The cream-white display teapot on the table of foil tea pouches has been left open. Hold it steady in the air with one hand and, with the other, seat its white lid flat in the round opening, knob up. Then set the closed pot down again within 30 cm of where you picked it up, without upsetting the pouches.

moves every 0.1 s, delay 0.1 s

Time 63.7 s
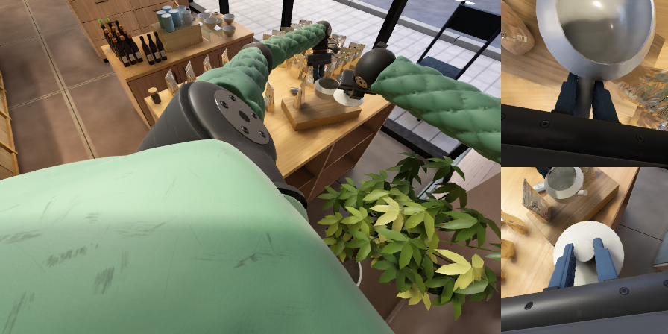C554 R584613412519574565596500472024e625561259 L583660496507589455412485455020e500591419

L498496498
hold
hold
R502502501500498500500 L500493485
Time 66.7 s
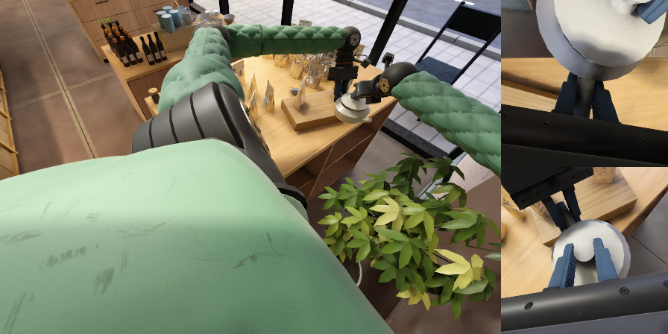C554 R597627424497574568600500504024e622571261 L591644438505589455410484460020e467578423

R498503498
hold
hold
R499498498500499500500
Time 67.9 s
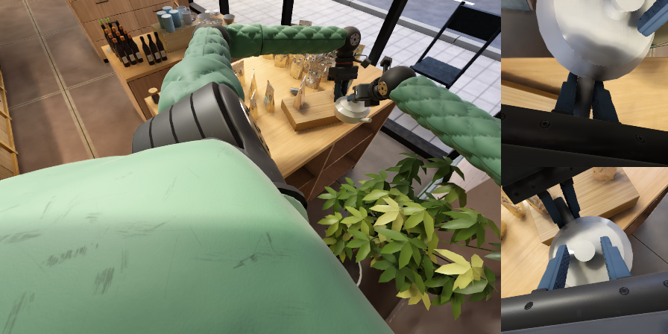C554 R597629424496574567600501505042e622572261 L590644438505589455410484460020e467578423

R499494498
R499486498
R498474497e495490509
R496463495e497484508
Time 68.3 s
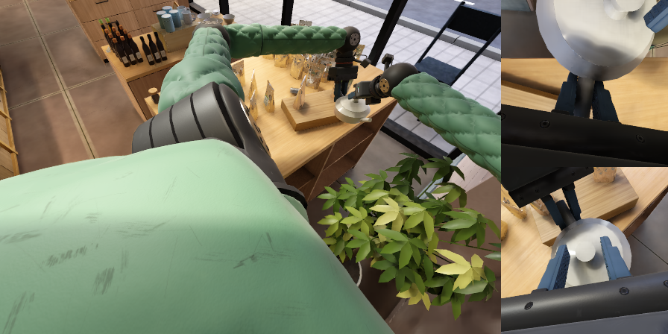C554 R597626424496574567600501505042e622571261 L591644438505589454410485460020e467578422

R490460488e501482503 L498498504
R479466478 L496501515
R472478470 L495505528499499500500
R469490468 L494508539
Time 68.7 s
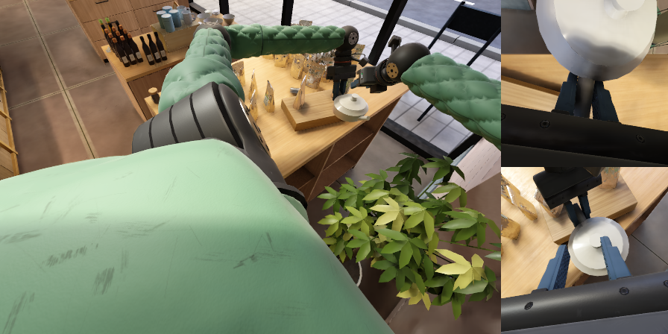C554 R591612418496574567600501505042e626561258 L590645443505589454410485460020e468579423

R473497472 L494511546e529522497
R480499480 L493513547500499500500e531523496
R488499488 L493512548500498499500e534525495
R493499493 L492514548500498499500e540525495
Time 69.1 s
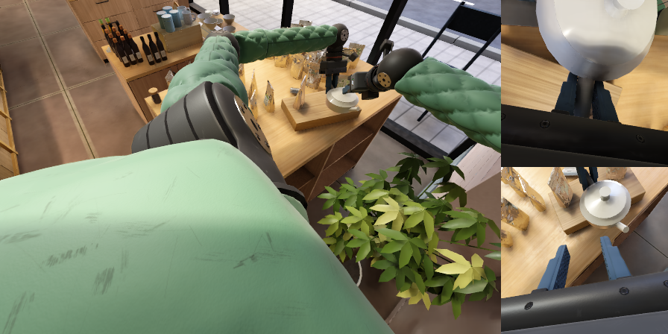C554 R582610408496574567600501505042e630560253 L588651462505589454410484459020e474584422

L492514547500498500500
L492515545
L492516543500498500500
L492518541
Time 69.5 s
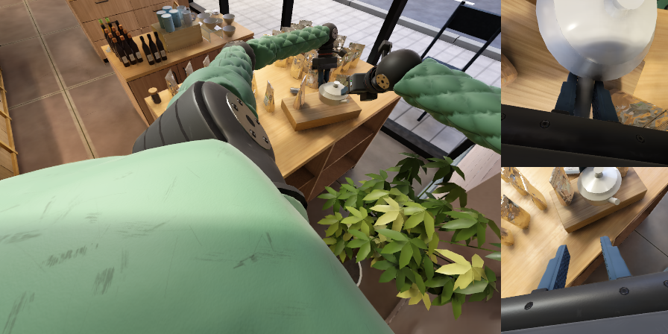C554 R581610407496574567600501505042e631560251 L585658483506588454411484457020e487591420

L492520533501497500500
L494522518
L494521507500498500500
L496517500
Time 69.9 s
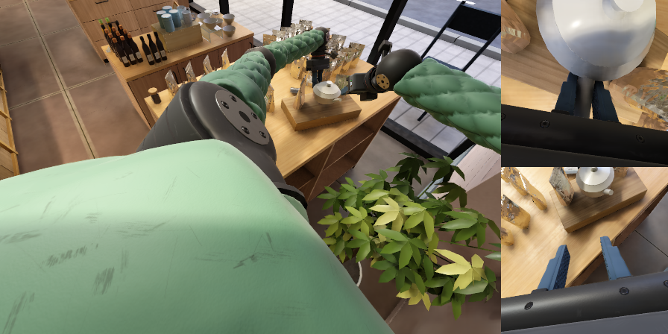C554 R581610407496574567600501505042e630560251 L582669496508589454413484454020e503594418

L496512496
L497507495500500499500
L496504495
hold
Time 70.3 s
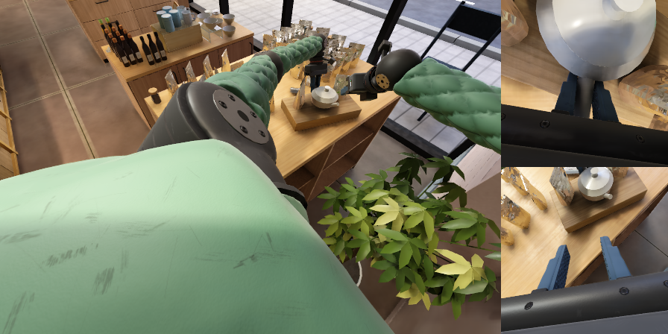C554 R581610407496574567600501505042e630560252 L583675497508589454413484454020e509596416

L496498494
hold
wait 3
R499499499
hold
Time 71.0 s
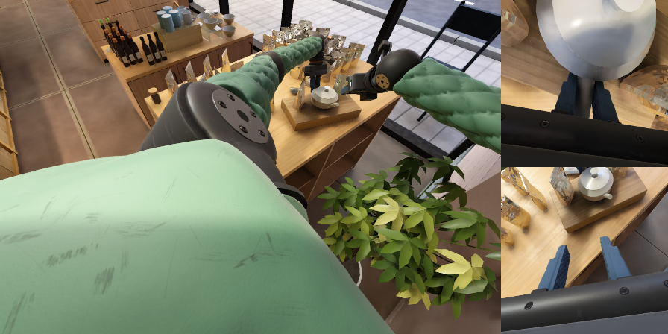C554 R581610407496574567600501505042e630560252 L583675497508588454413484454020e510596416

hold
hold
L496498494501500500522
hold
hold
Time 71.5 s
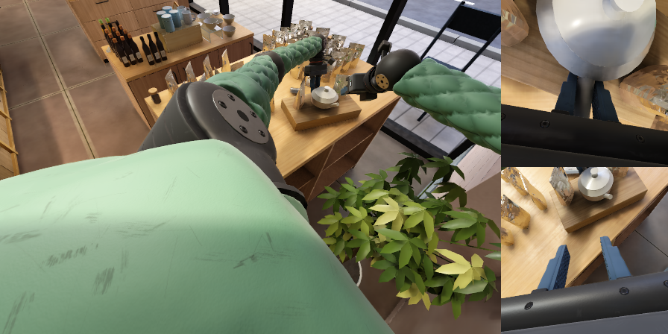C554 R581611407496574567600501505042e630560252 L583675497508589454413484454020e509596416

hold
hold
hold
L497493497
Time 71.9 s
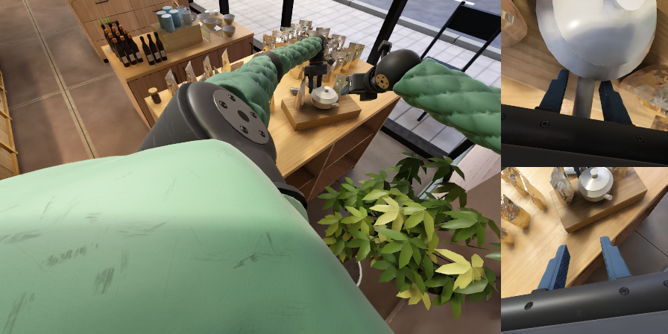C554 R581611407496574567600501505042e630560252 L582675497508589454413484454042e509596416

L496485500
L495474504
L493464507
L494456508
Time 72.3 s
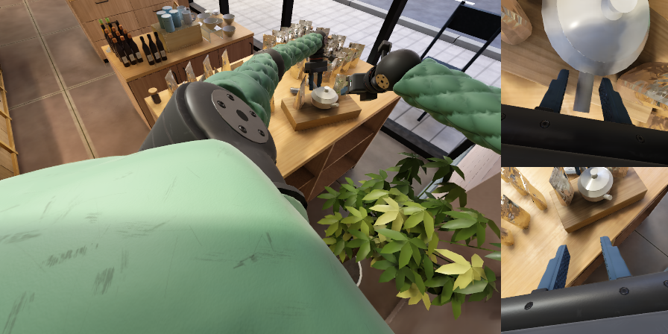C554 R581611407496574567600501505042e630560252 L582670499508589454413484454042e510594417

L494456506
L495458503
L495465501
L496474498
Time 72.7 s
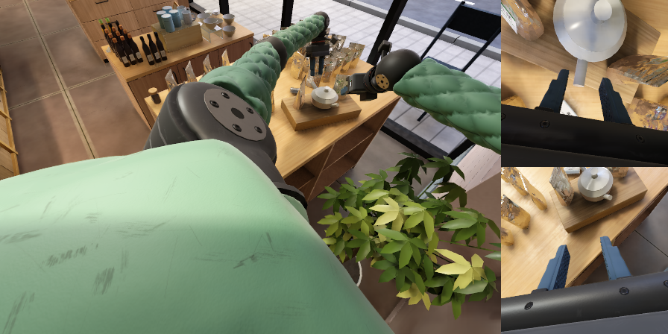C554 R581611407496574567600501505042e630560252 L581653504508589454413484454042e511586419

L496487495
hold
L497499494500500500500
hold
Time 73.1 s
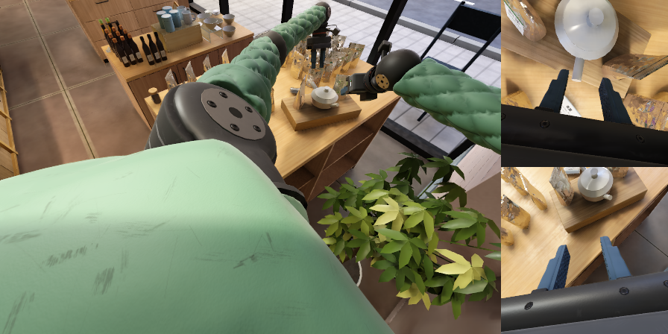C554 R581611407496574567600501505042e630560252 L581647505508589454413484454042e511584420

hold
hold
hold
hold
hold
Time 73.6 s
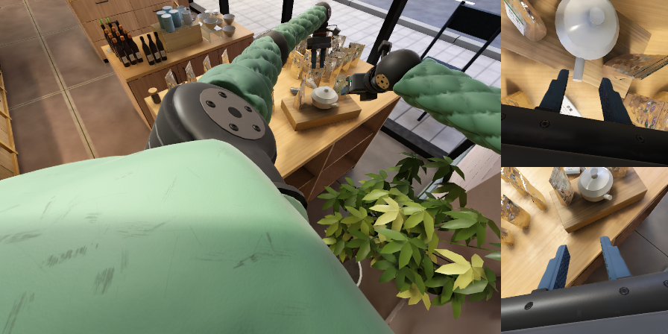C554 R581611407496574567600501505042e630560252 L581647506508589454413484454042e512583420

hold
L497498492
hold
hold
hold
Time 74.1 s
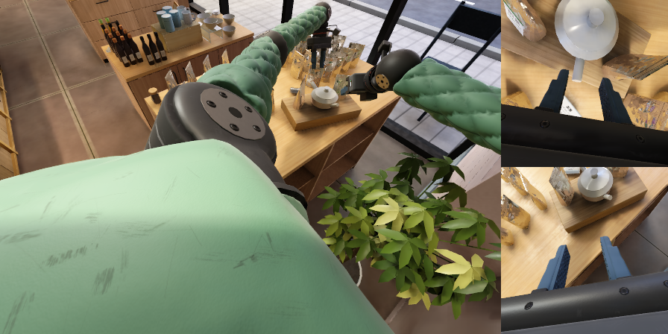C554 R581611407496574567600501505042e630560252 L581647505508589454413484454042e511583420

hold
hold
hold
hold
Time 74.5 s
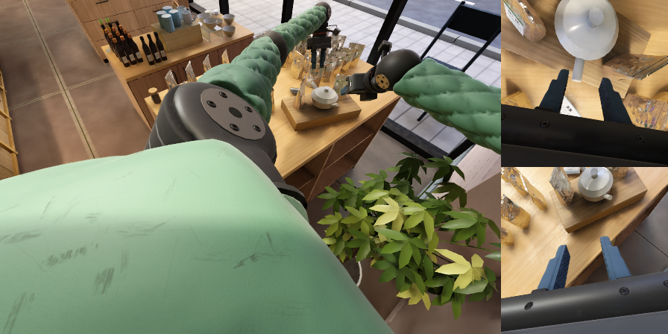C554 R581611407496574567600501505042e630560252 L581647505508589454413484454042e511583420

hold
hold
hold
hold
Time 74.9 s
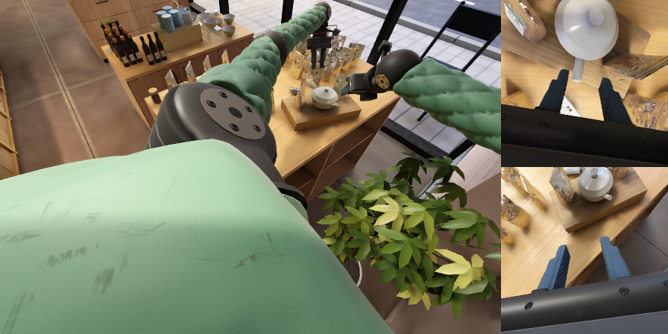C554 R581611407496574567600501505042e630560252 L581647505508589454413484454042e511583420

done
